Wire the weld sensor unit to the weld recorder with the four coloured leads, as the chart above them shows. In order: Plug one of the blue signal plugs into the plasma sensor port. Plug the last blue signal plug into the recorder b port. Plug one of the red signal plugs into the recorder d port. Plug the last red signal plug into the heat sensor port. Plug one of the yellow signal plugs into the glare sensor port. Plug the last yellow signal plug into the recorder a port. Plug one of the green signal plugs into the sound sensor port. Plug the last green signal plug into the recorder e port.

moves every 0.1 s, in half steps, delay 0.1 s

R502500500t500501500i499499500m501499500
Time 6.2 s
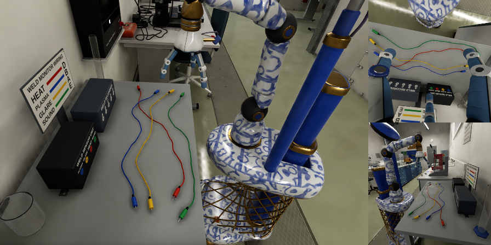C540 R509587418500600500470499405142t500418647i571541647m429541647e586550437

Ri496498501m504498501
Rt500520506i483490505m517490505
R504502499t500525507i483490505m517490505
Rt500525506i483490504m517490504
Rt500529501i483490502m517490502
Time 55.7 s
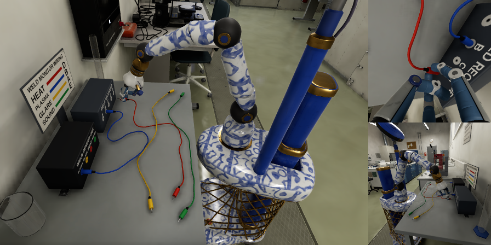C540 R441646462459591501409459500020t500528603i513504648m489504648e540559436

R492506500500492500500
hold
R502502500
R504500499500500502500
hold
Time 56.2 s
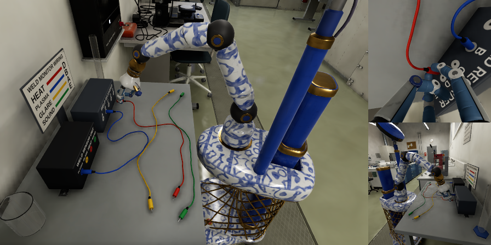C540 R438648462459591498409459495020t500528603i513504648m489504648e538559437

hold
hold
R499500504
R494498509
R490496512
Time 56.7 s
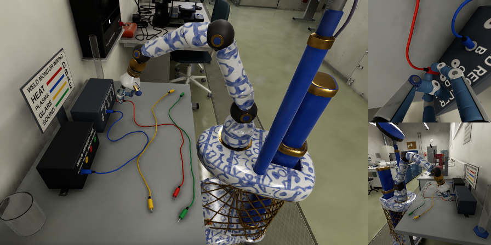C540 R438648463459591498409459495020t500528603i513504648m489504648e538559437

R488494512498498500500
R489498508
R488500502
R484500499
R482500499
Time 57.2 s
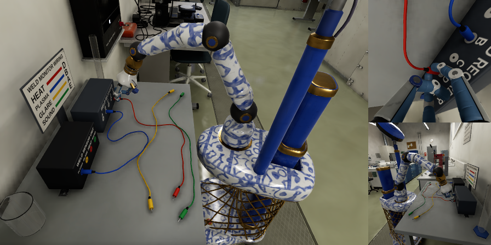C540 R434647465459591497409459494020t500528603i513504648m489503647e535561439

R482502499
R486502499
R491500498
hold
R496502499
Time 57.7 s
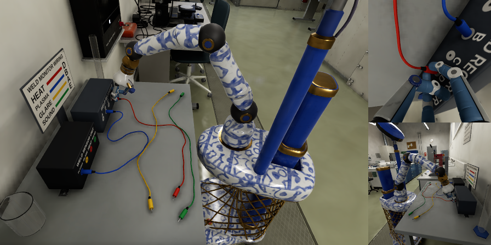C540 R431647465459591497409459494019t500528603i513499647m489498646e531563439

hold
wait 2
Rt500499497i507504499m493504499
Rm493504500
Rt500500499m493504500
Ri508506500m494505499
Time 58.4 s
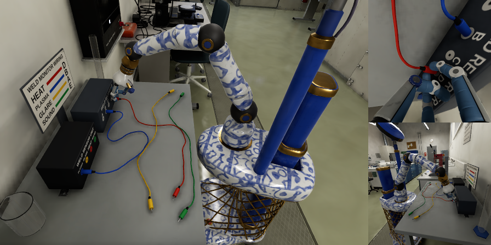C540 R430647465459591497409459494024t500527600i518501645m485501645e531564439

Ri504507501m494508501
Rt500500501i501507501m496508501
Rt500500502i498505501m498506502
Rt500500501i498503500m500504501
Ri498502500m501502501
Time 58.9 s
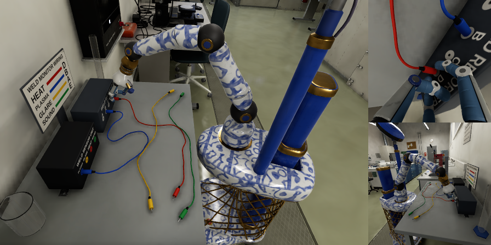C540 R430647465459591497409459494034t500528602i521510647m479510646e531564439

hold
hold
R514502499501502504500
R526506497500504508500
R532508498500502508500
R530508498501502506500
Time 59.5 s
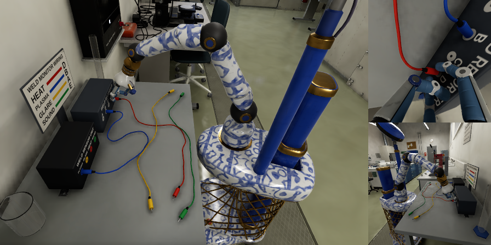C540 R433648464455589497411455496033t500528602i520511646m480511647e536561439

R518504499501502504500
R508500499
hold
hold
Ri493496501m508496500
Ri491495500m509495499
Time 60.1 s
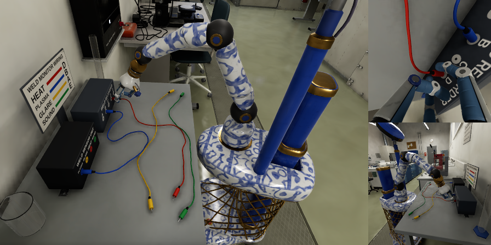C540 R436648465453588498412453496033t500528602i520511646m480511647e538560439

Ri491495499m510495498
Ri489494496m511494496
Ri488493495m511494496
Ri488494495m511494496
Rm512496495
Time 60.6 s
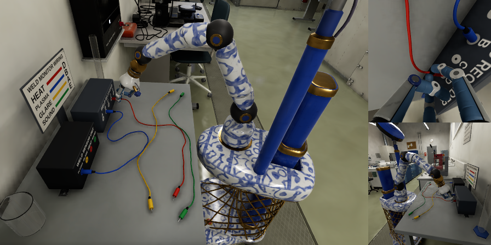C540 R436648465453588498412453496018t500528602i510505646m490504646e538560439

Rm513497494
hold
Rm512498495
hold
hold
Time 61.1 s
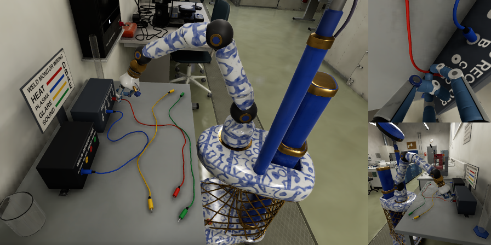C540 R436649465453588498412453496016t500528602i510503647m491503646e538560439

R500500500
R496498499
R487496498
R479496498
R471498499
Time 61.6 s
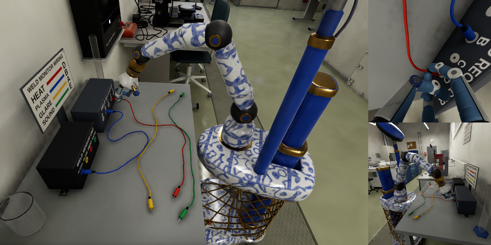C540 R434648465454589498411454497016t500528602i511497645m493496644e536561439

R467502498i490504498m509506498
R469502498i491508499m509509499
R473502497i489508498m511509498
hold
Rt500500498
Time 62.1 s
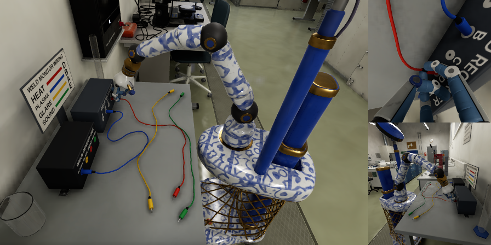C540 R430648465454589498411454496023t500528602i511488641m492488641e532563439

hold
hold
R495502497
R507502497
R516502497
R520502498
